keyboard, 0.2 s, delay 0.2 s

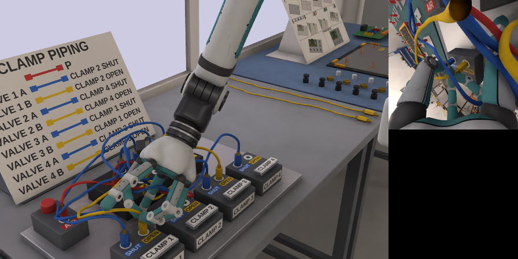R -96 472 602, -45 70 -56, 89 26 -38, 2, tips 0 -8 132, 101 -32 140, 4 8 132, -7 6 132, -97 -31 141. Base. Camera 558, 0 45 89, 100 1 0

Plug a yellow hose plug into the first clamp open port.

> z19 thumb 0 -2 0 index 2 -1 -3 middle 1 1 1 ring 0 0 1 little -4 -1 -3
